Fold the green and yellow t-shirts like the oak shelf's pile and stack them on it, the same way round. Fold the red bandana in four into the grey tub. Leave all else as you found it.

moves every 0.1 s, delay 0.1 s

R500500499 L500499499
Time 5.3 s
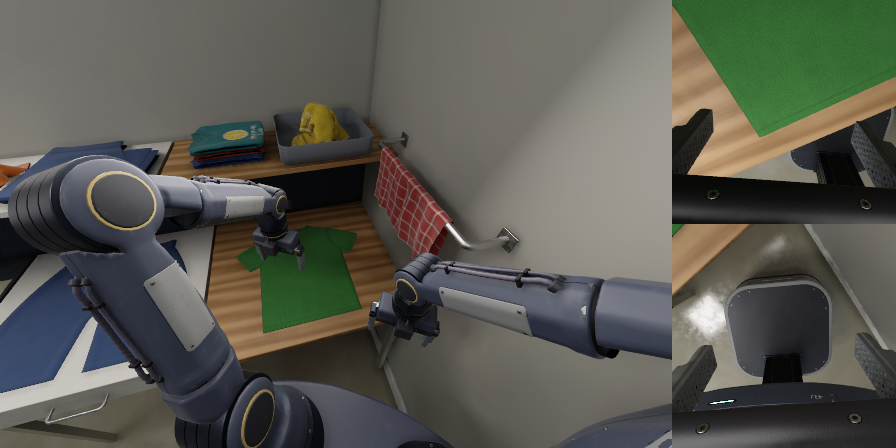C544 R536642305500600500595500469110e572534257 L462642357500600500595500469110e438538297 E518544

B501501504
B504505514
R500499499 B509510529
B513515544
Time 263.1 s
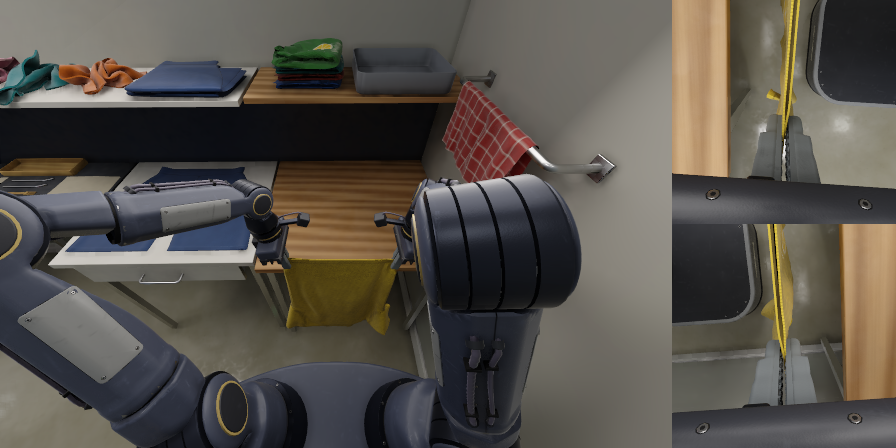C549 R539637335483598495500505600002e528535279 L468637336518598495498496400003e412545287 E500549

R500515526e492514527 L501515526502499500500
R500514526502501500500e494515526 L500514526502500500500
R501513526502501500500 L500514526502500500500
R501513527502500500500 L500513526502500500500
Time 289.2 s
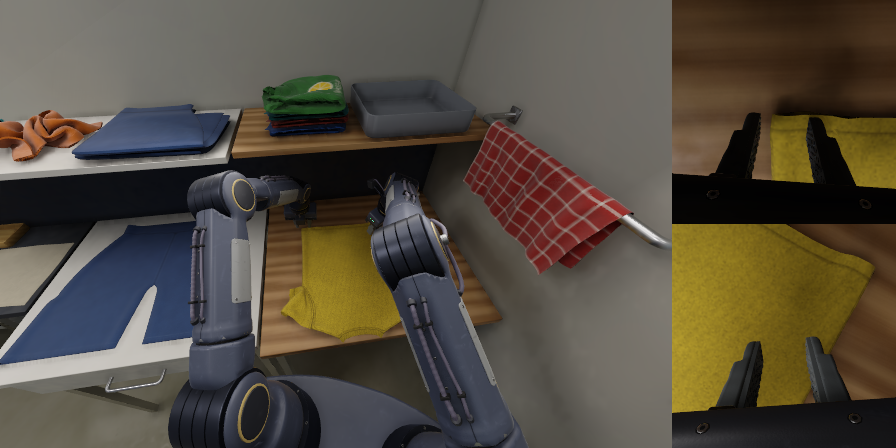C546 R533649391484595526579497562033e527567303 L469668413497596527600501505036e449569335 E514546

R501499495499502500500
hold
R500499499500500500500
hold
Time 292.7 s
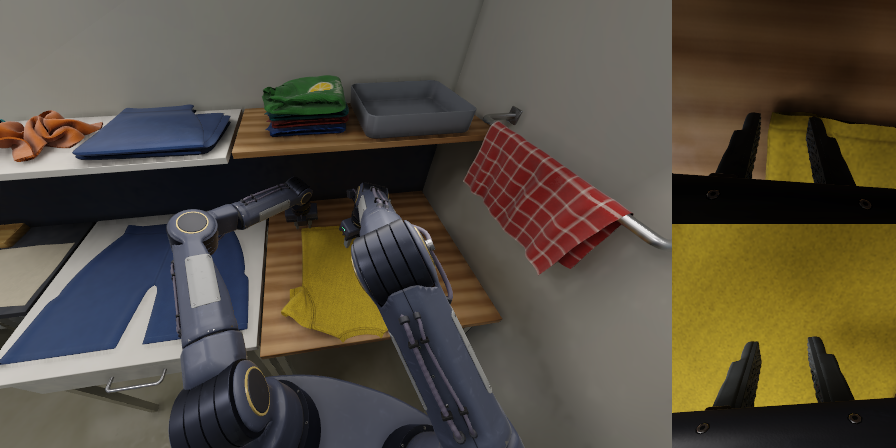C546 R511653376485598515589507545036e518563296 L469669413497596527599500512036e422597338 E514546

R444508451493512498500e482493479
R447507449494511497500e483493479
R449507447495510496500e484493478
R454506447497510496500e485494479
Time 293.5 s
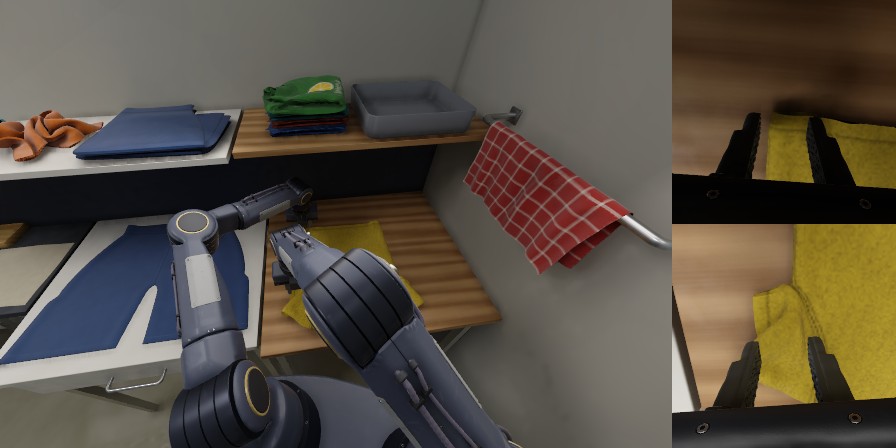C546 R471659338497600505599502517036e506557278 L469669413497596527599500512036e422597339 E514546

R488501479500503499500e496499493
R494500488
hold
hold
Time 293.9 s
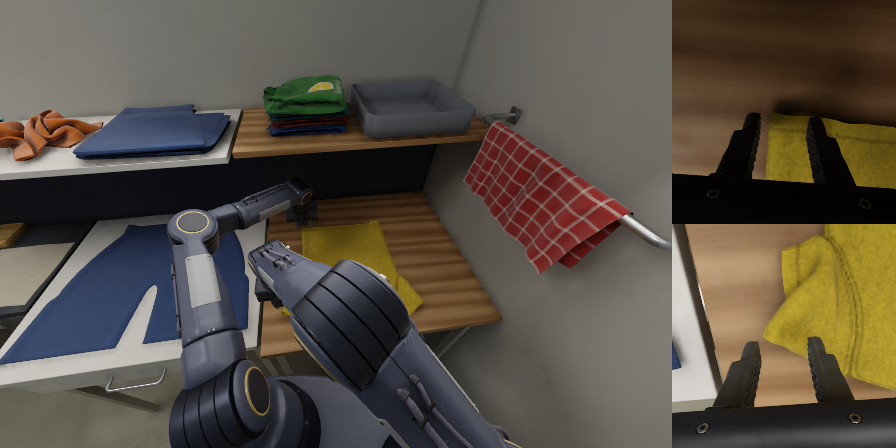C546 R465660328500600505599500513036e504556274 L470669413497596527599500512036e422597339 E514546

hold
hold
R499505499 L501499497
R498512499 L501500496
R497515499 L501501495
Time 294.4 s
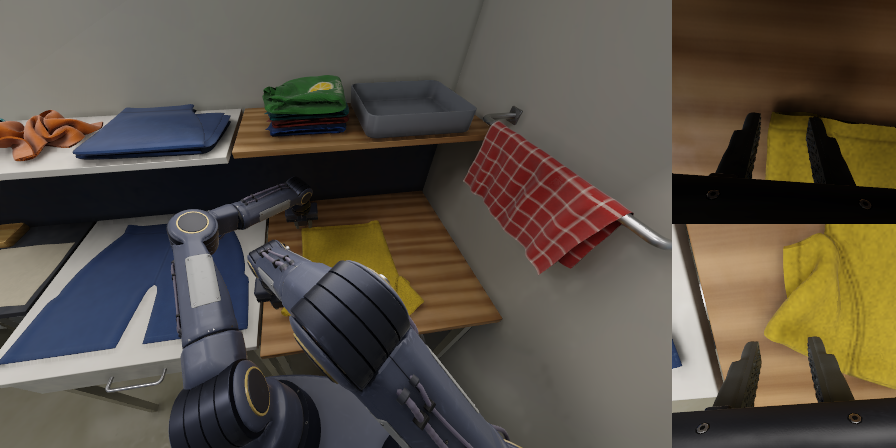C546 R465661328499600505599500513036e503556274 L470669413497596527599500512036e422597338 E514546

R497514500 L502501495
R496514500 L502500495
R497514499 L502500496
R498508499
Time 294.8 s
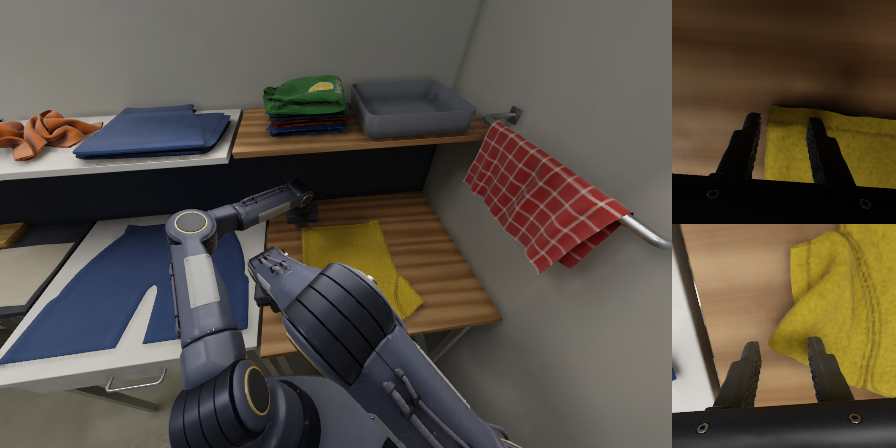C546 R463667328500600505599500513036e501560276 L470670412497596527599500512036e422597338 E514546

hold
hold
hold
R501500499 L500500499
R501502499 L500501499
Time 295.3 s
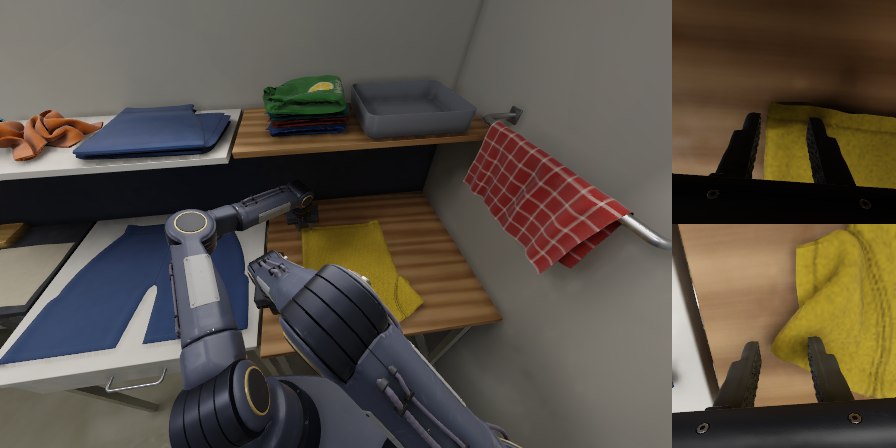C546 R462670328499600505599500513036e500562276 L470670411497596527599500512036e422597338 E514546

R501503498 L500502499
R500502498 L501502499
R500502499 L501502499
R500502499 L501502500
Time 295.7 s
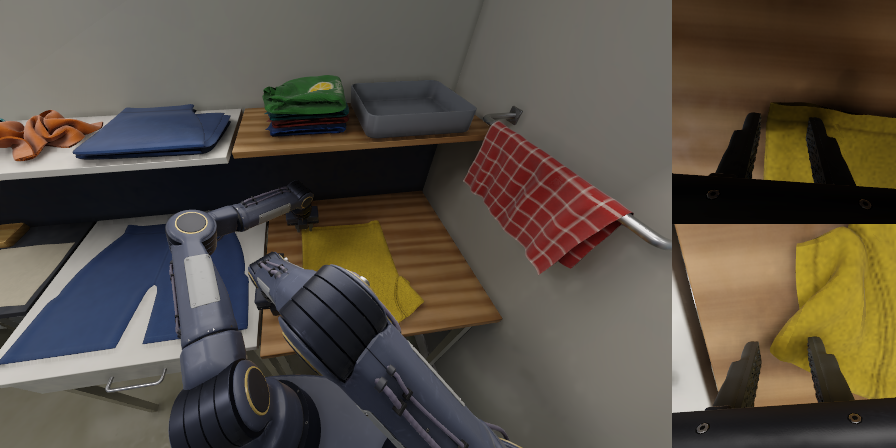C546 R463671328499600505599500513036e500562277 L470671411497596527599500512036e422597338 E514546

R501502499 L500502500
R501502499 L500502499
R501503499 L500502499
R500503498 L501503499
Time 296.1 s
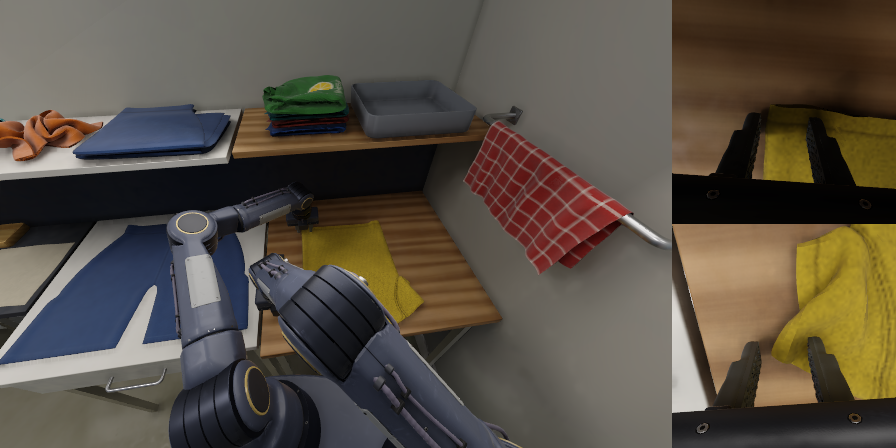C546 R463672328499600505599500513036e499563277 L470672411497596527599500512036e422598338 E514546

R500502498 L501503500
R501502498 L501503499
R501503499
L500502499
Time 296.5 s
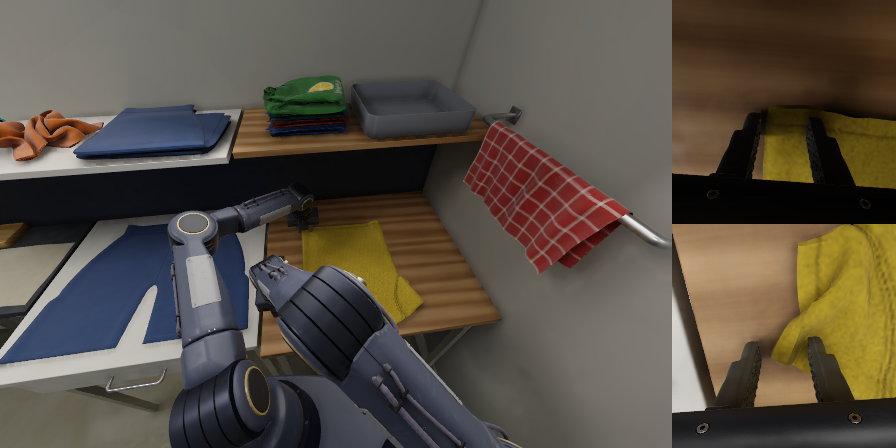C546 R462673328499600505599500513036e499563277 L470673412497596527599500512036e422598339 E514546

hold
R501502499
R501502499500500500495 L501502499500500500496
R502502499
R503502499500500500490 L502502499500500500491
R504501499 L503502499
R504501499499500500486 L503502499500500501490
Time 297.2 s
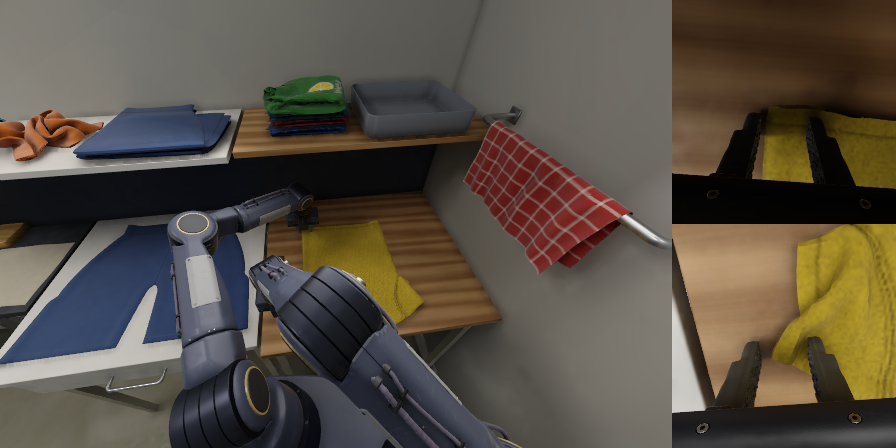C546 R463673328500600506599500513036e499563277 L471673412497596527599499512032e422598339 E514546

R503501499 L502502499
R502502499500500501496 L502502499499500501496
R503502499
R503502499500500500495 L502502499500500500495
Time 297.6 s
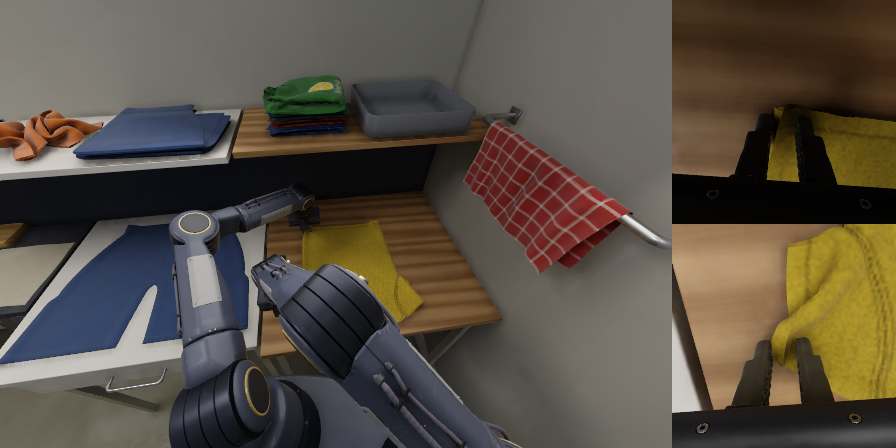C546 R464673328499600505599500513018e499563278 L472673412497596527599500512018e423598339 E514546

R503502499 L503502499
R503501499500500500496 L502502499500500500497
R504501499 L503502499
R503502499500500500497 L503502499500500501497
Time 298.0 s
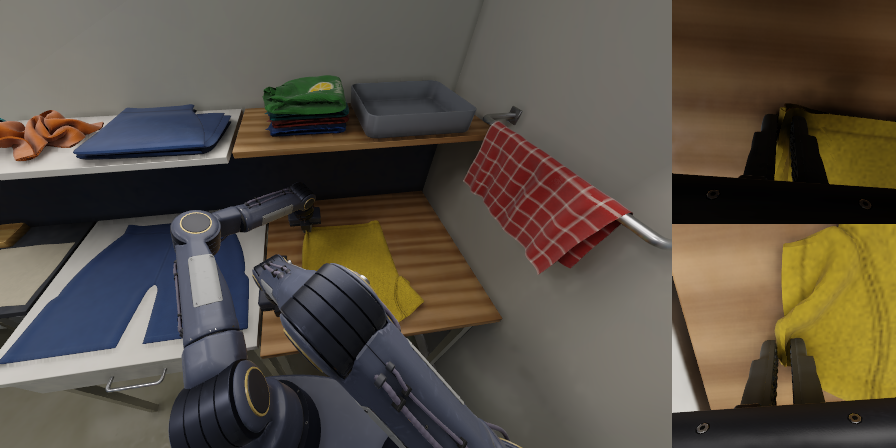C546 R464673328499600505599500513009e500563278 L472673412497596527599499512010e423599339 E514546

R503502500 L503502499
R503502500 L502502499
R504501500 L503502499
hold
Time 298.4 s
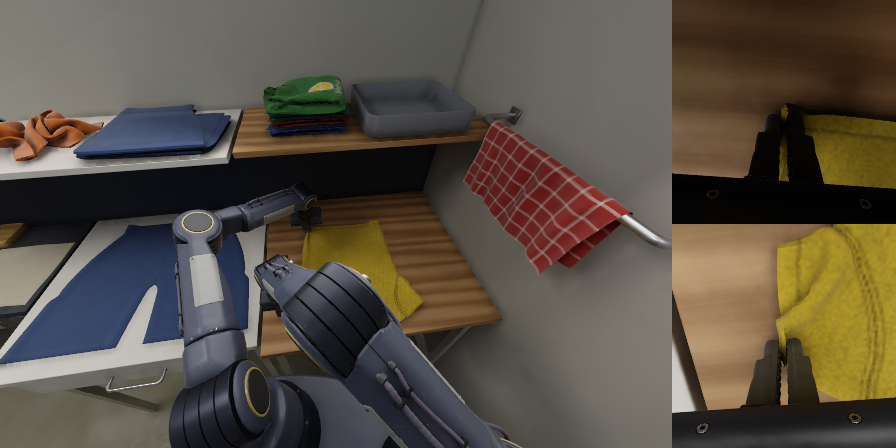C546 R465673329499600505599500513005e500562278 L473673412497596528599500512006e424598340 E514546

R503502499
hold
hold
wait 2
R504489499499500502500 L502497499499500502500
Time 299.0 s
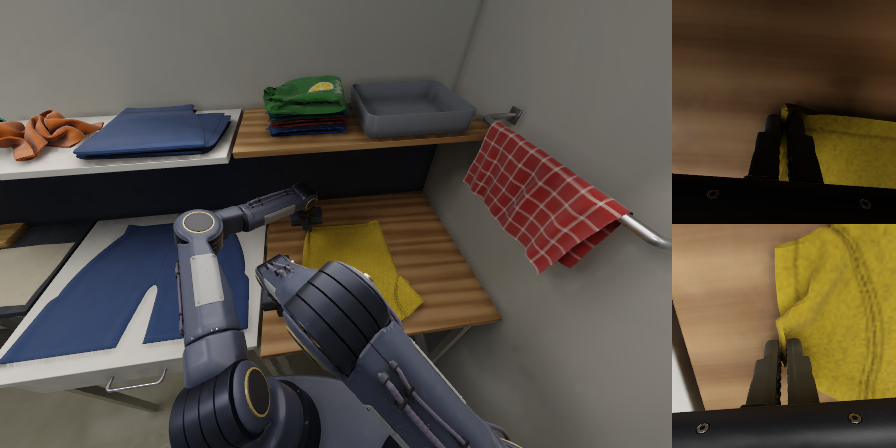C546 R466673329499600506599500513005e501562278 L473673412496596528599500512006e424598340 E514546

R508478500499500505500 L504492499499499504500
R511472501499500507500 L505489499499499505500
R512473501499500506500 L505488499500500506500
R515475501499500506500 L505489500500500506500
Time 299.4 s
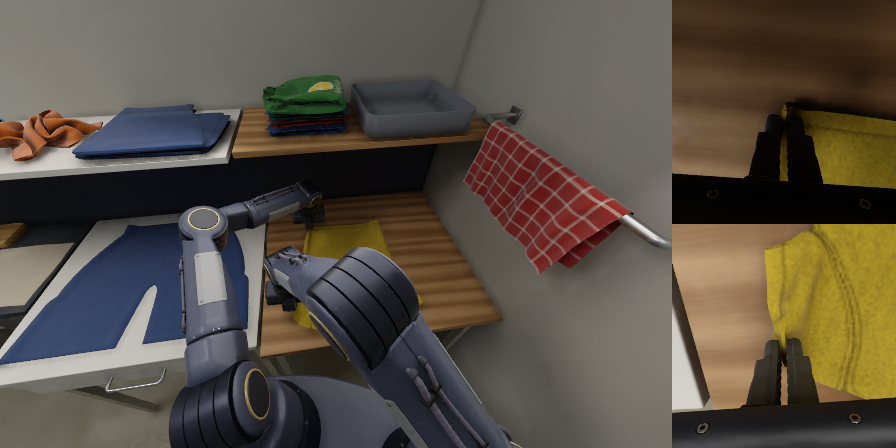C546 R469665329492600504599507513004e507556278 L475670412491596526599506513005e427597340 E514546

R518478501499500505500 L506490500499500505500
R522480502499500505500 L508491500499500505495
R524482503500500505500 L509493500499500505500
R526485503500500505500 L510494500500500505500
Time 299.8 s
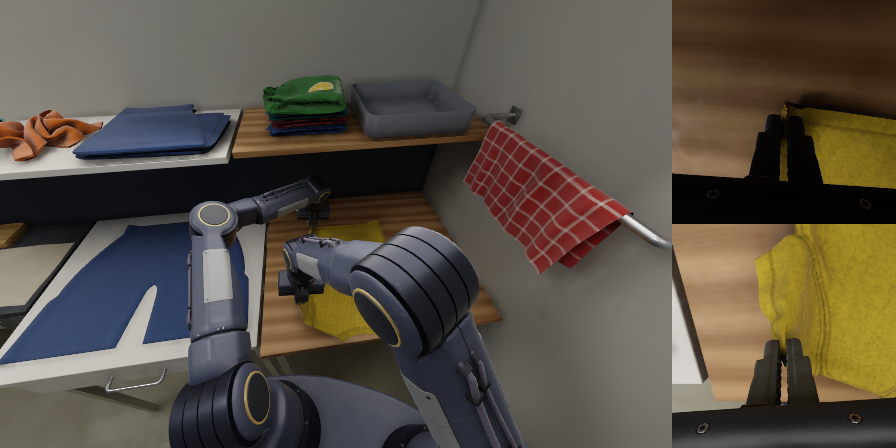C546 R476656330485599503598515513004e518548278 L477666412484595525598513512005e433594342 E514546

R526487502499500505500 L510494499500500505500
R526489502499500505500 L510494500500500505500
R528491503499500505500 L510495500499500505500
R529494503499500505500 L510497500499500505500
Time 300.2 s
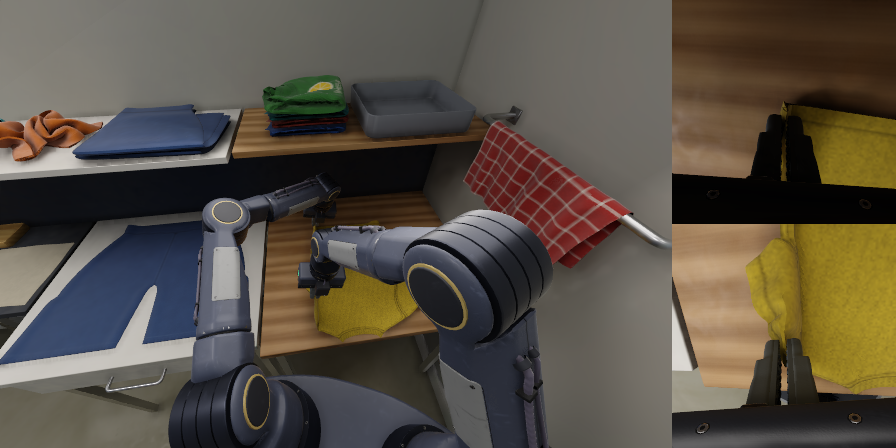C546 R487651331478597502597522512004e530543279 L481665413477594525597520512004e439593343 E514546

R529497504499500505500 L510498500499500505500
R529500503500500505500 L511499500500500505500
R529502503500500505500 L511499500500500505500
R528503503499500505500 L511499500500500504500
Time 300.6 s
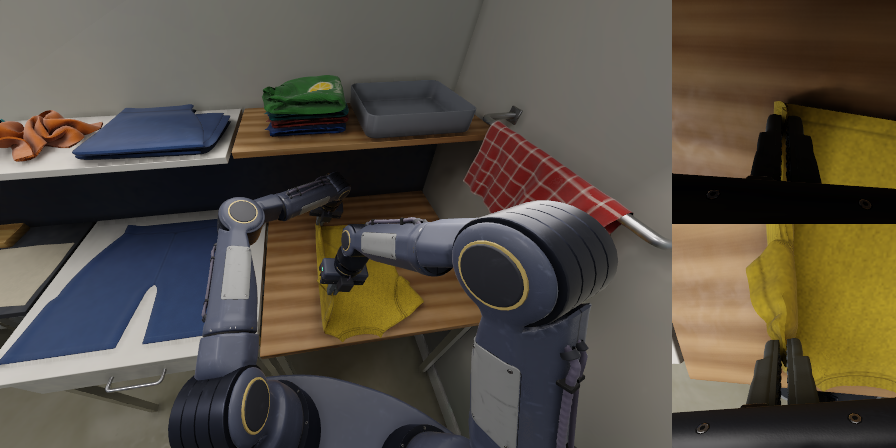C546 R499650333471596501595529512004e542541281 L485664413471593523596527512004e447594345 E514546

R528504503499500505500 L510500500499500505500
R527507502499500505500 L509502500499500505500
R527510503499501505500 L510503500500500505500
R524514503499500505500 L508504500500500505500
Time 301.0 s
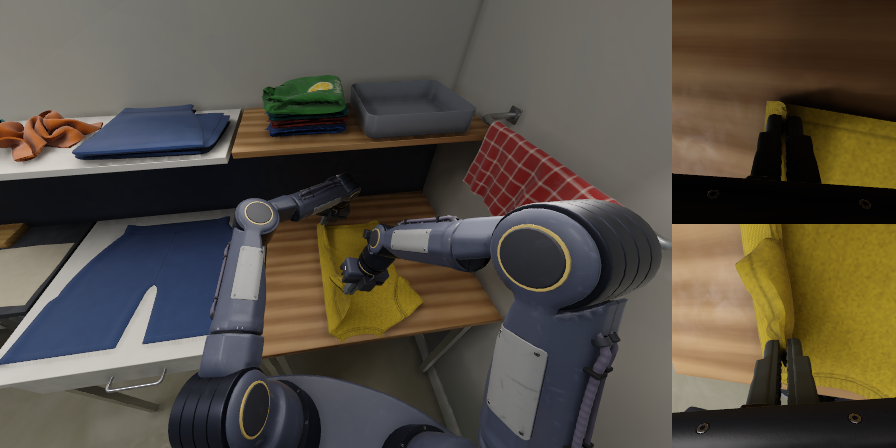C546 R509652334464593500593535512004e554542284 L489665414465591522594533512004e454596346 E514546

R522517502500500505500 L507505500500500506500
R518520501500500506500 L506506500499500506500
R514522501499500507500e520516518 L505507499499500506500
R511525501499500507500 L504509499499500506500e518516501
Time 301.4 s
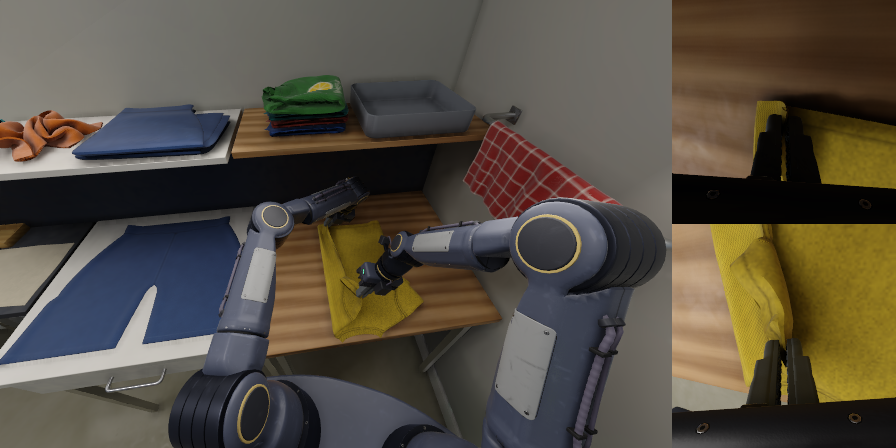C546 R518659336457590500590543511004e564546289 L491667414458588522591540512004e462599346 E514546

R508525500499500506500 L503509499500500506500
R505517499 L502506499
hold
L499498499500500500500
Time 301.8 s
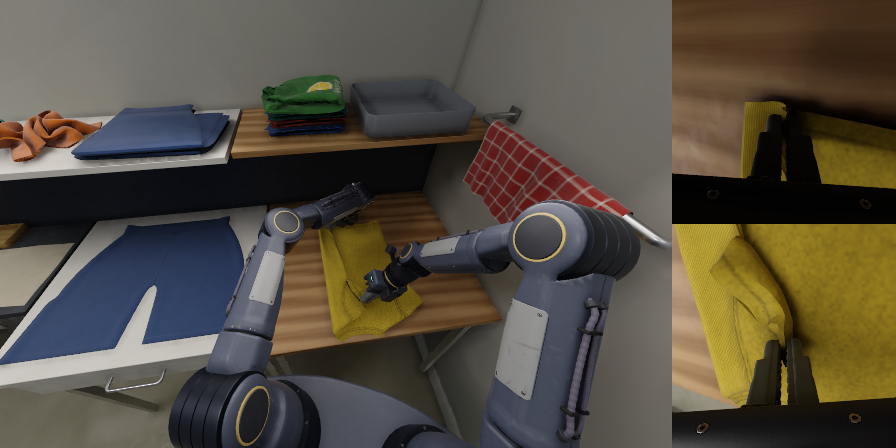C546 R521669336450587498586550511004e570554296 L493671414452585521588547511004e467603346 E514546

hold
L500499499
hold
R499499500
hold
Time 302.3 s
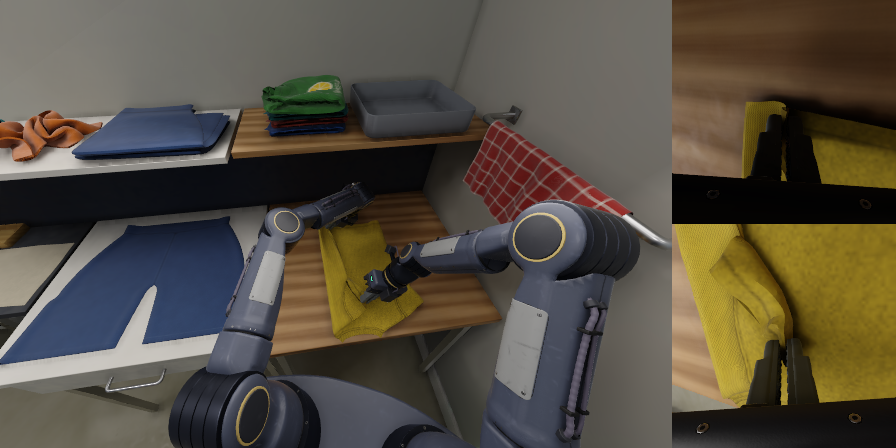C546 R521669336450587498586550511004e570554296 L493670414452585521588547511004e468603346 E514546

hold
R500500499
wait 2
R500499499500500500504 L500499499500500500510
L500499499500500500505
R501499500501500500510 L500499499500500500511
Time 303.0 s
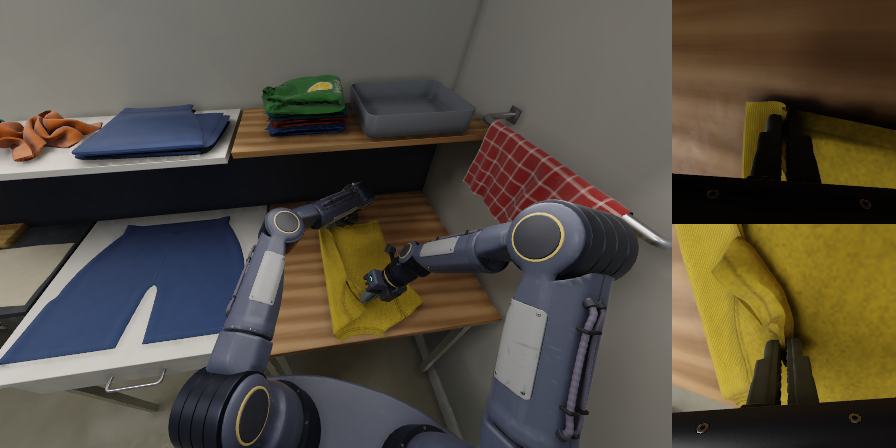C546 R521669336450587498586550511004e570554296 L493670414452585521588546511005e468603346 E514546

L501499499
hold
R500499499500500500497
hold
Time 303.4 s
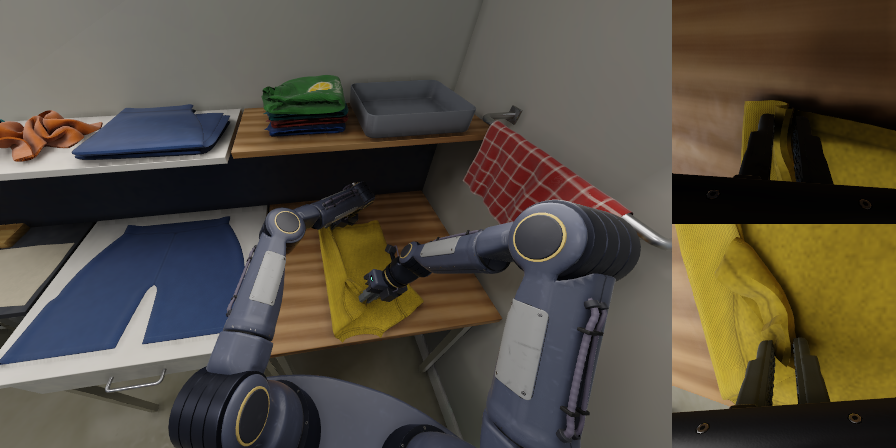C546 R521669336450587499586550511014e570554296 L493670414452585521588547511015e468603346 E514546

R500499499500500500496
R500500499500500500510
R500500499500500500503
hold
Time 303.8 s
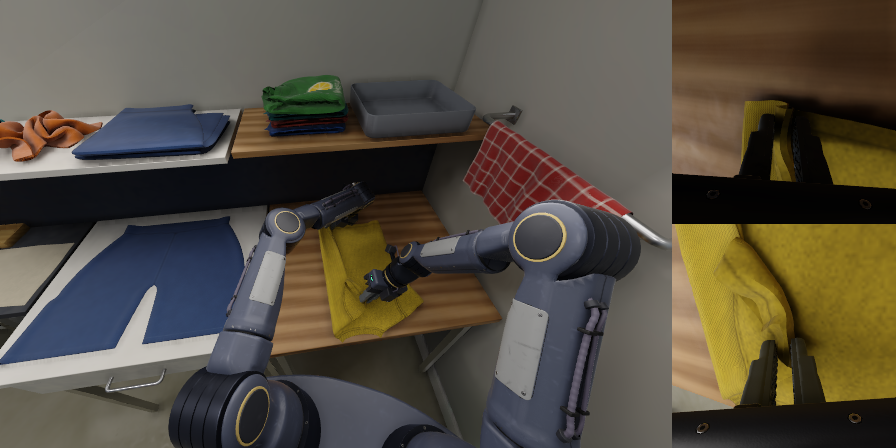C546 R521669336450587499586550511010e570554296 L493670414452585521588547511015e468603346 E514546

hold
hold
hold
hold
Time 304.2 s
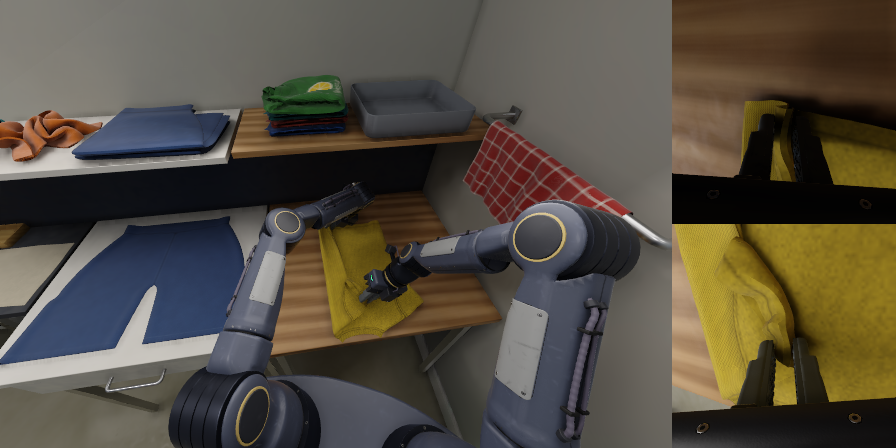C546 R521669336450587499586550511013e570554296 L493670414452585521588547511015e468603346 E514546

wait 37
R500499499500500500508 L500499499500500500507
hold
R503499500 L503499500
R508500500 L506499500
R515500501 L510499500
R522500503 L514499500
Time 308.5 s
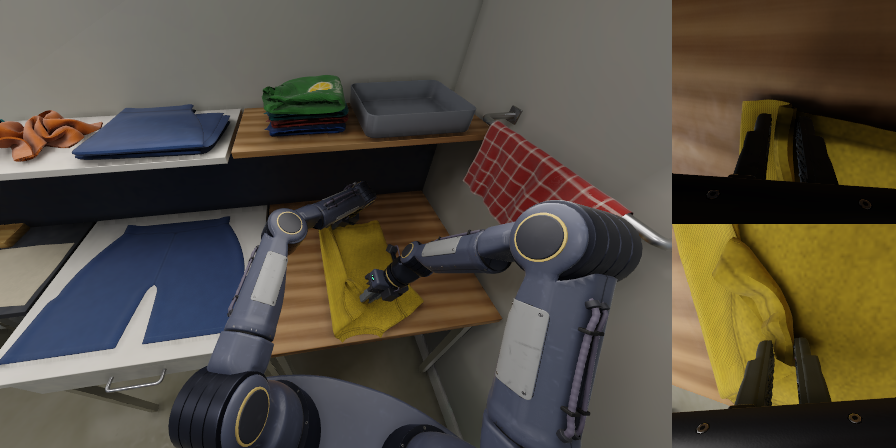C546 R522669336450587499586550511015e571554296 L494670414452585521588547511020e470604346 E514546

R525500504 L516498501
R524500503 L516497501
R520499503500500499500 L514497500501500499500
R515496503501500496503 L511495499502501496503
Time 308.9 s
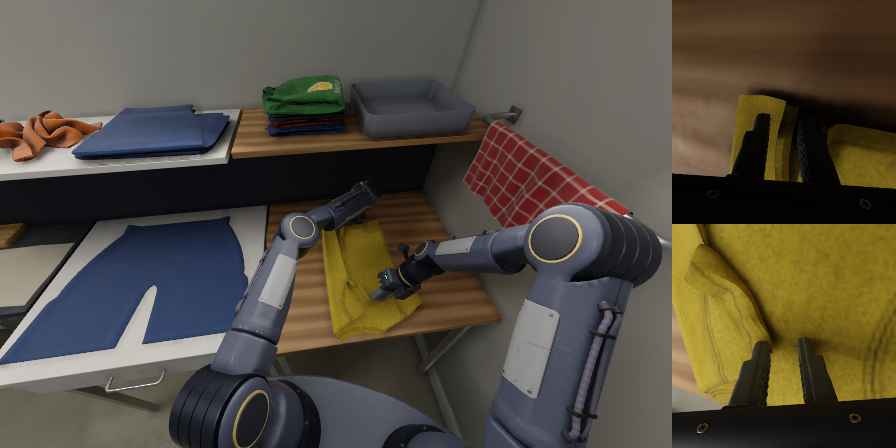C546 R532669338450587499586550511021e576555295 L500670415452585521588547511022e477606345 E514546

R511492504502501494504 L509493498503501493504
R509487505503501493500 L507490497504501492500
R508483506503501493500 L507487494504501493506
R507479507502500493500 L506485492503501493500
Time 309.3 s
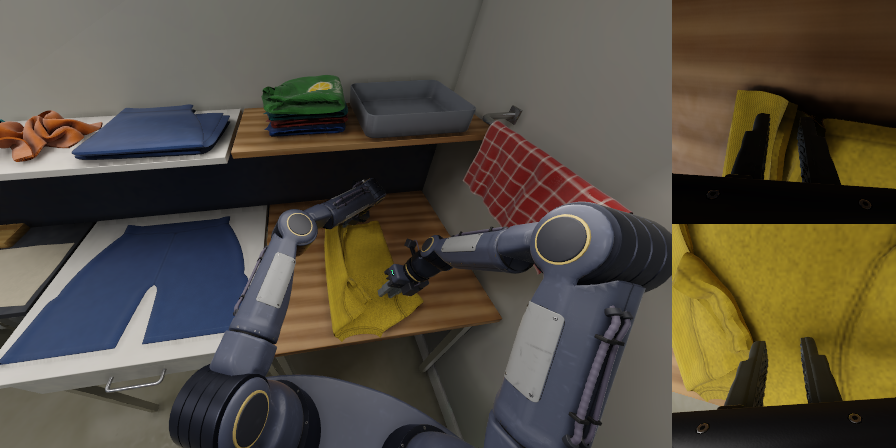C546 R537667340455589500589545511025e574551292 L504668415458588524591540512022e474602345 E514546

R505476507502500493504 L506483491503501492500
R504473508502500493500 L505481491503501492500
R502478506502501494500 L504484492503501494500e483490500
R501488503
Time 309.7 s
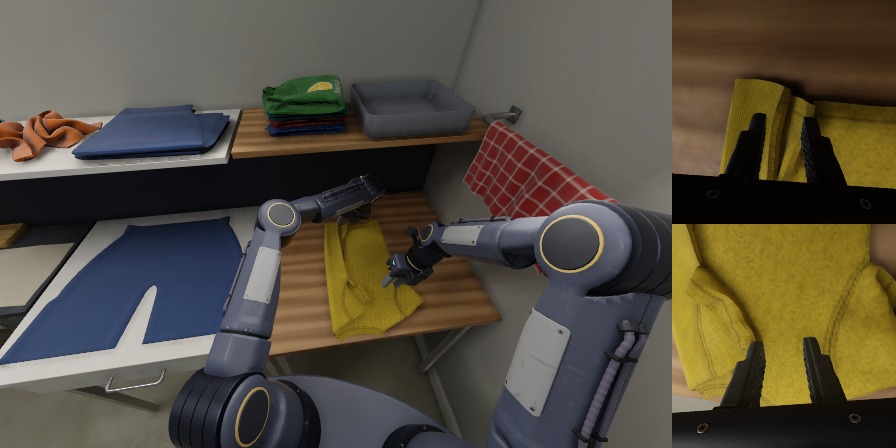C546 R540658343464593504593535512029e569545286 L507662412468590529595530512028e466595345 E514546

L500498498500500499503
hold
hold
hold
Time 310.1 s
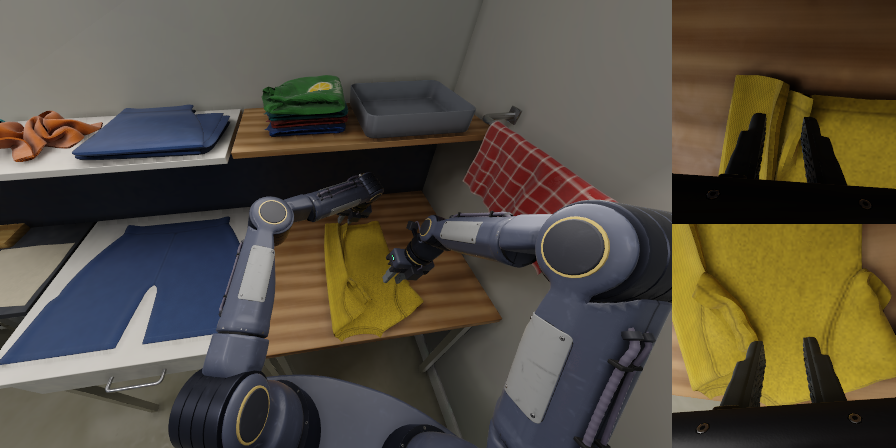C546 R540654344468595505594531511029e567544285 L508659411472591530596526512028e463594345 E514546

hold
hold
hold
R484500495500499498495 L495499500500500499495
R468501492500499497491 L490500502500500497490
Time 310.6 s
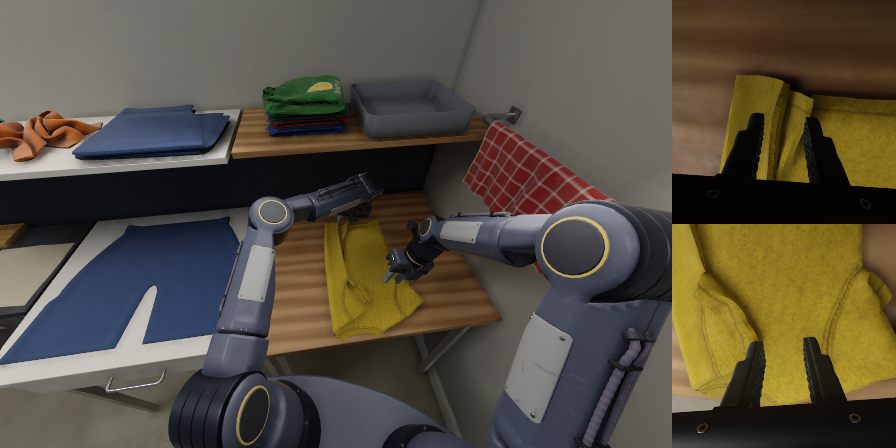C546 R540654344468595505594531512029e568544285 L508659411472591530596526512031e463594345 E514546

R460502490500499496500 L487500503500500495500
R463503491500500496486 L488500503499500495490
R468504492500500496500 L490501502499500496500
R472504492500500496495 L491501502499499496495
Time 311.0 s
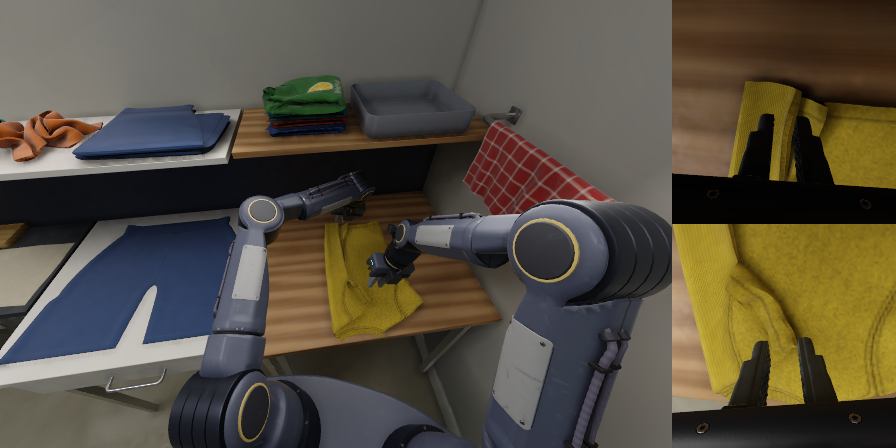C546 R527655341473596505596526512015e558543285 L504659412477593530597521512016e457593345 E514546

R475505493500500496500 L491501502499499495500
R478506494500500496500 L491502502499500495500
R482508495500500496500 L493503501500500496500
R486509496500499496489 L495503501500500496489
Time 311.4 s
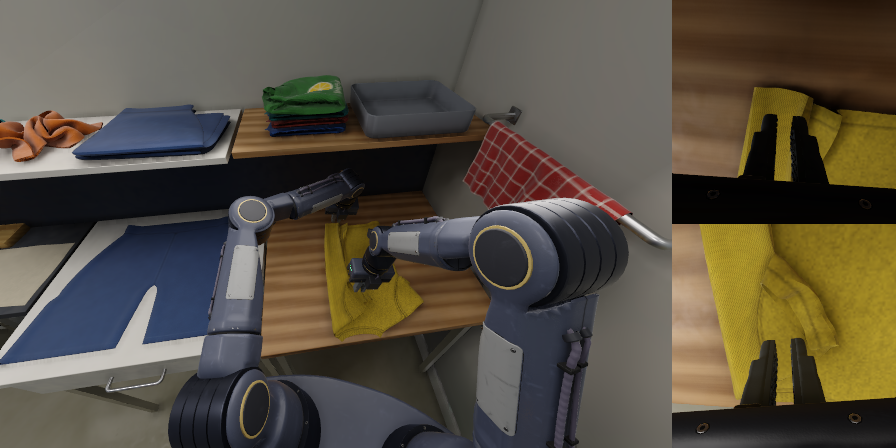C546 R516658339479598504597521512010e548543285 L500660413482594528598515512011e452594345 E514546

R490509497499499496500 L496503501499500496500
R493510498499500497500 L496505502499500495500
R497514498500500498500 L496509502499499495500
R501519498 L497512501500500495500
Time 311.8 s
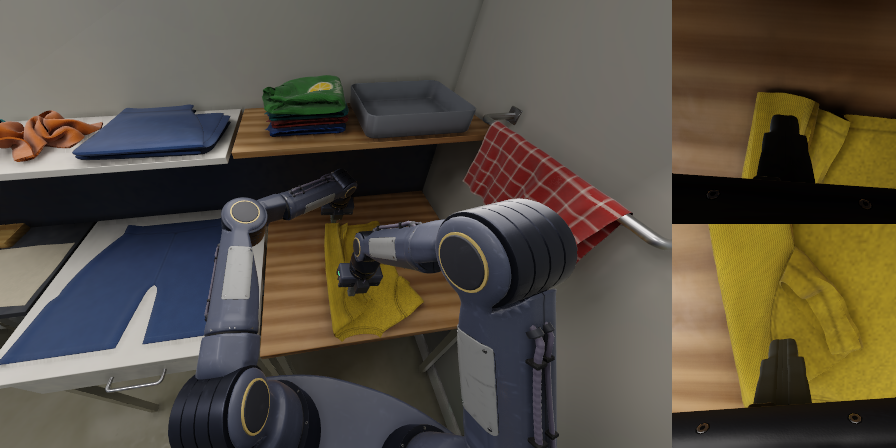C546 R511661338484599503598516513000e540546287 L498662414487595527599510512000e448595345 E514546

R503520499500500499500 L498514501501500495500
R505518500 L500512500501500495500e490513501
R509511503 L500508500e494510500
R515505507 L500504499
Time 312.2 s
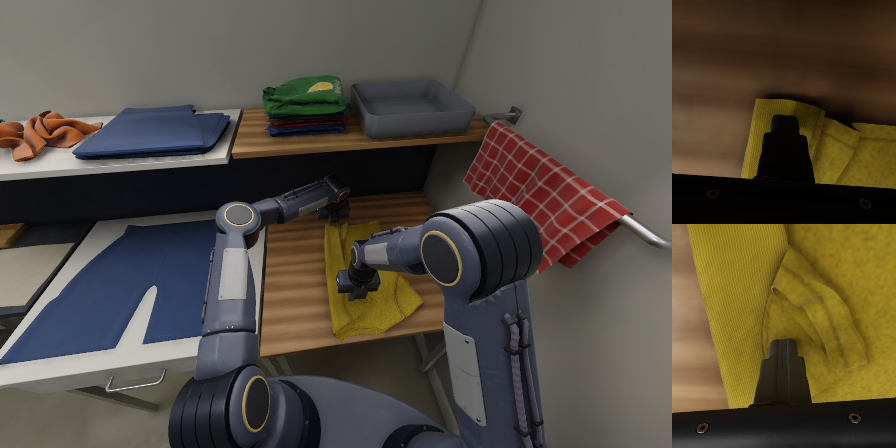C546 R511669337486599503598514513000e538549291 L497667415494596527599502513000e444599345 E514546

R521500511
R524499514
R527499515e514504508
R528500515 L500500499
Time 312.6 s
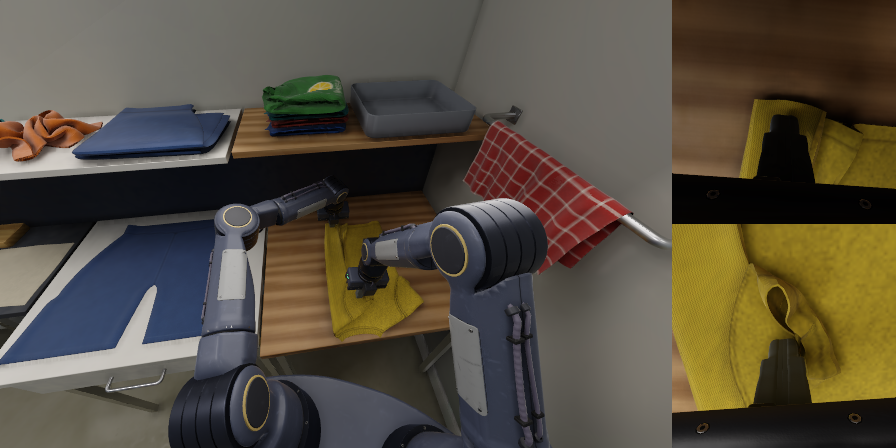C546 R519671342486599503598514513000e543551294 L497669415496596527599501513000e443599345 E514546

R526500512
R523499509501500500510
R520495506501500500508
R516491502501500500513 L501499499
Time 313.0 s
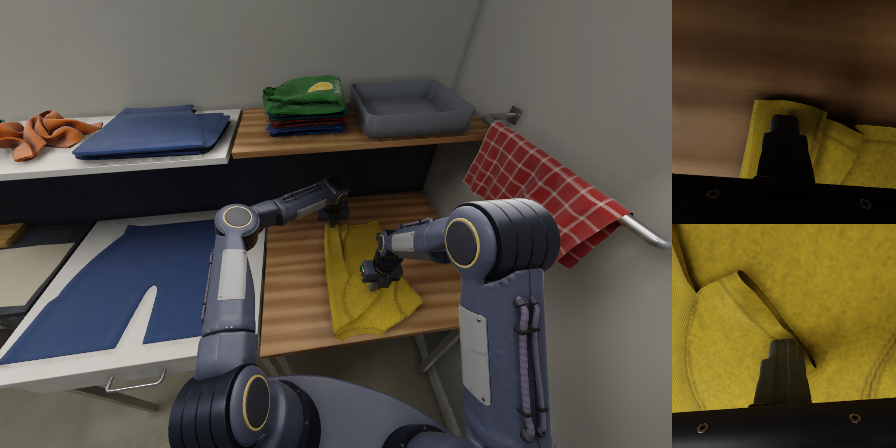C546 R530671347486599503598514513000e549552296 L497669415496596527599501513000e443600345 E514546

R514485499
R513479497501500500510 L500500499
R512473495
R510472494
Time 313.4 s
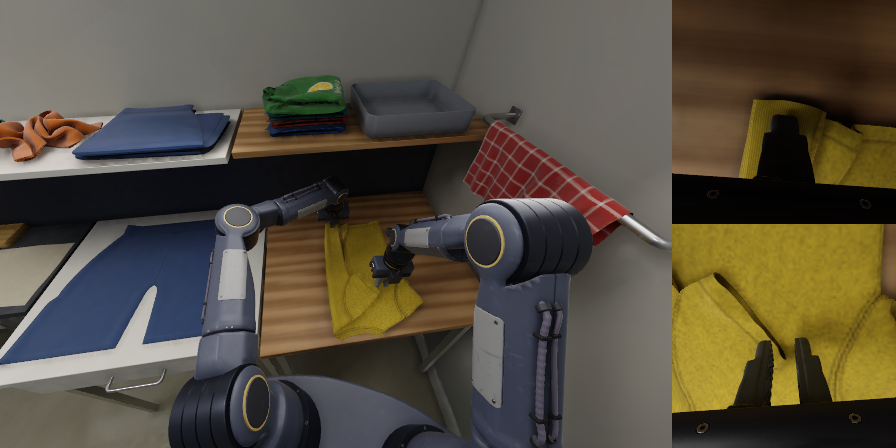C546 R536665348485599504598514513020e554549293 L497670415496596527599501513000e443600345 E514546

R506481495
R502493498
hold
hold
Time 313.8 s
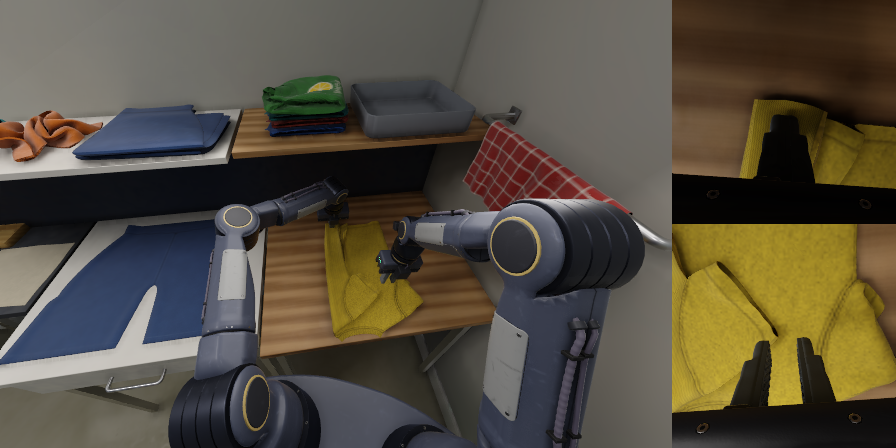C546 R539658346486599505598514513020e556545288 L497670415496596527599501513000e443600346 E514546

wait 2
L500500499
hold
L501501499
hold
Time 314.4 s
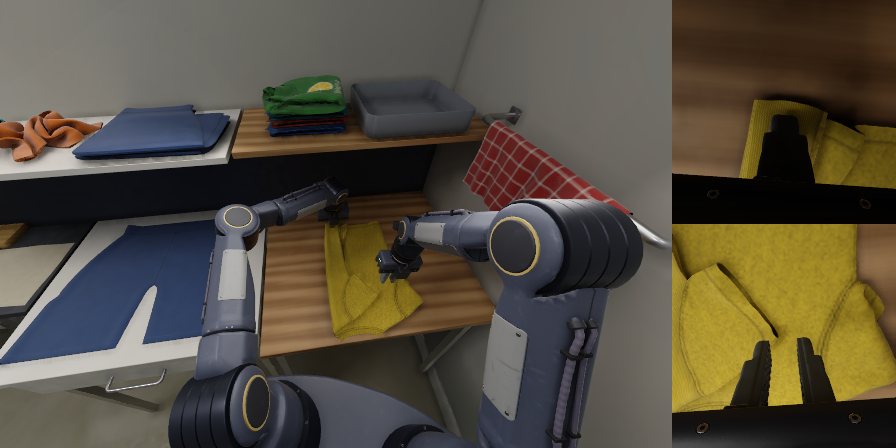C546 R539658347486599505598514513020e556545288 L497670415496596527599501513000e443600345 E514546

L500500499
L500500499
L500501499
hold
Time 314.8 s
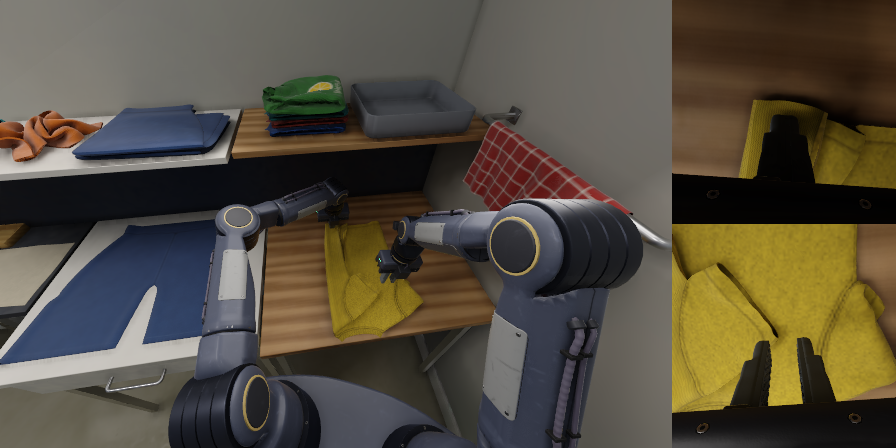C546 R539658347486599505598514513020e556545288 L497670415496596527599501513000e443600345 E514546

L500500499
L497500499
L495500499
L493500499
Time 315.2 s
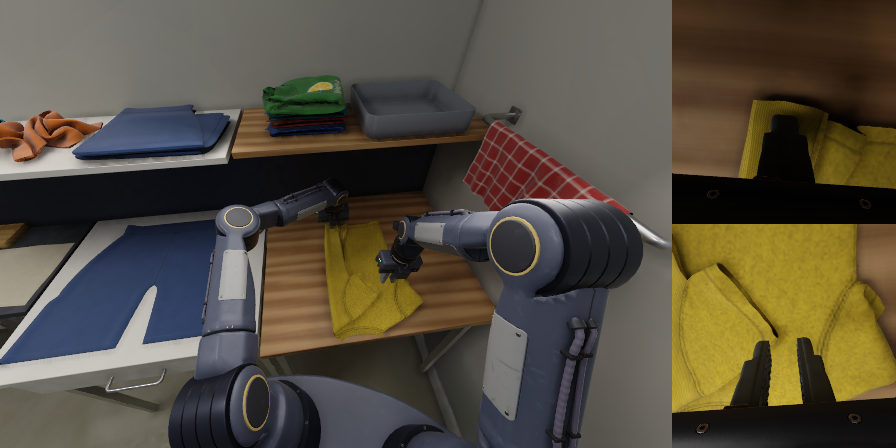C546 R539658347486599505598514513020e556545288 L496671415496596527599501513000e443600345 E514546

L494500498
L494501498
L494501498
L493501498
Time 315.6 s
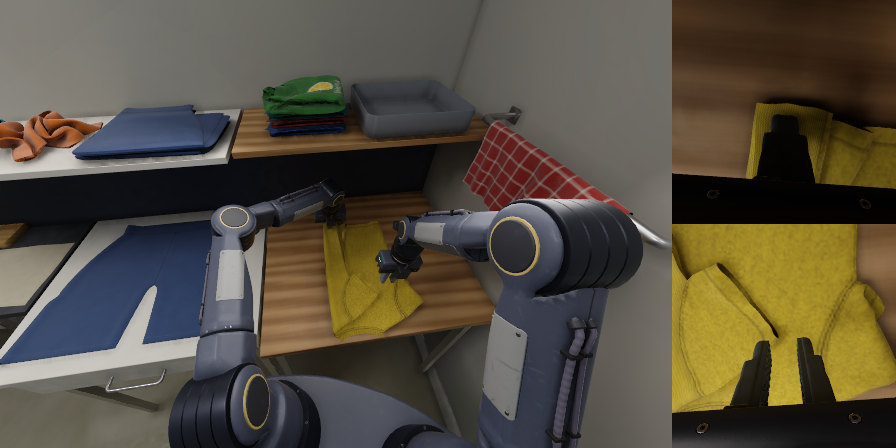C546 R539658347486599505598514513020e556545288 L494671415496596528599501513000e441600345 E514546

L493500498
L493500498
L494500498
hold
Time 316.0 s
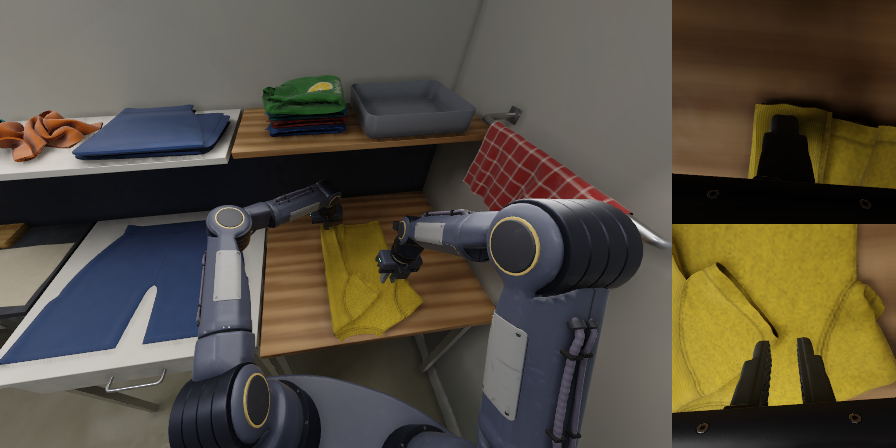C546 R539658347486599505598514513020e556545288 L491672414496596527599501513000e438600344 E514546

L499499499
hold
hold
R514501493501500498507 L504484498501500499510
R527502488501500497511 L509471498503500499517
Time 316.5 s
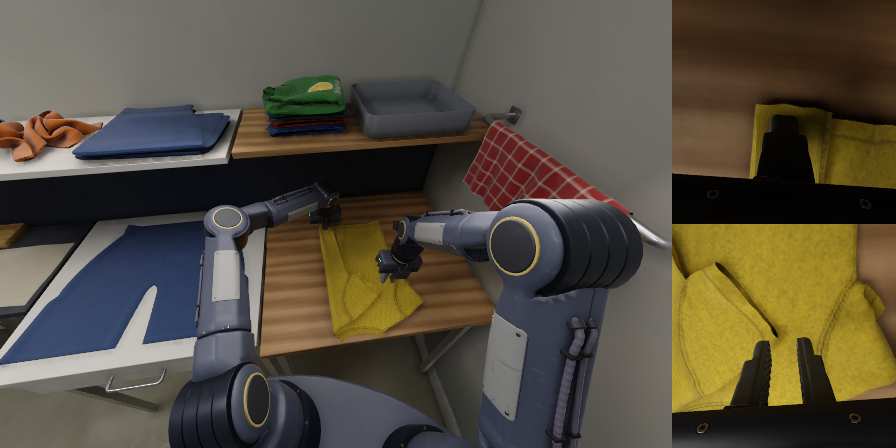C546 R539658347486599505598514513020e556545288 L490672414496596527599501513000e437599344 E514546

R530502487501501496500 L515473498504500500500
R525503490501501496500 L518485499504500501521
R519503492501500497500 L521494501503500501500e516503504
R517502493500500498500 L525497503504500500509
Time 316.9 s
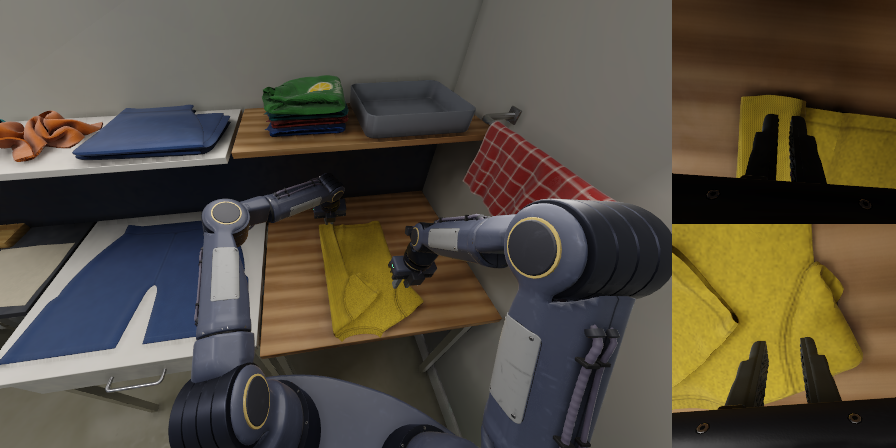C546 R549659343491599506599509512031e559543286 L495663414496595532599500513016e440594344 E514546

R516502495500500498500 L530499503504500500500
R514502495500500498503 L532499504504500501503
R513502495501500498500 L535499504504500501500
R512502495501500497500 L536499504504500500504
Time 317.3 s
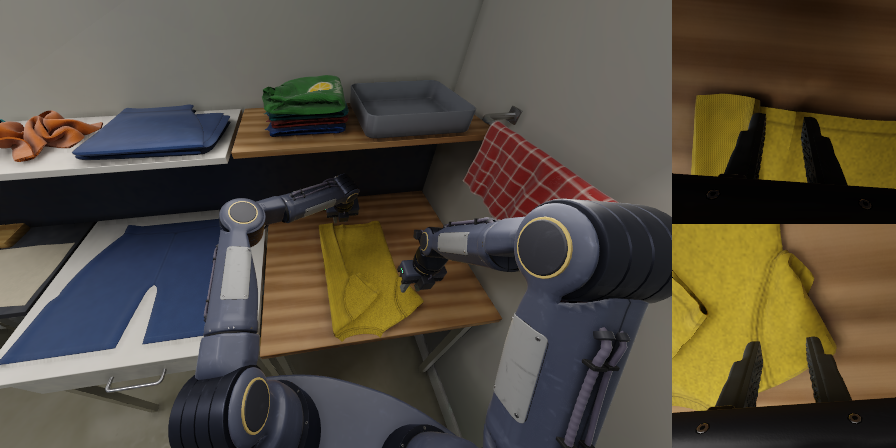C546 R556660340493600506599506513034e561543285 L507663416496593537599500513028e449595345 E514546

R511502496 L537499505504500500500
R509503497500500498500 L537499505504500500504e536509500
R509504497500500498500 L536499504505500501500e535512499
R508505496500500497503 L534499503504500501500e535511497
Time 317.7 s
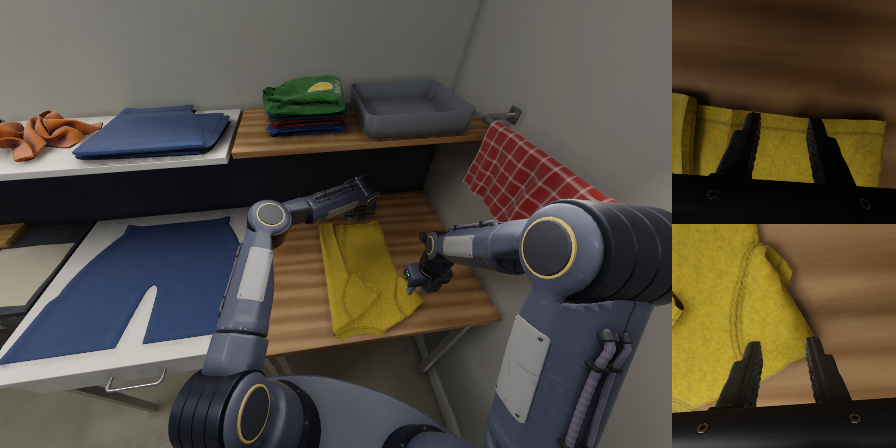C546 R560662339496600507599503512034e561543284 L522663418495591541599500513036e463598346 E514546

R507506497 L530503503503500500500
R506507497 L528507503503500500500
R506510497 L527514503
R505511498 L526516502
